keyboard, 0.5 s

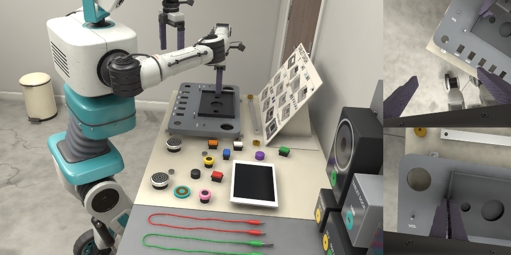R 130 652 1384, 0 100 -1, -10 -1 -99, 4. L -74 492 1422, 0 100 0, 55 0 -83, 128. Base. Camera 720, 1 52 85, 100 -2 0

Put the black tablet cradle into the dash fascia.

R> z14 L> x53
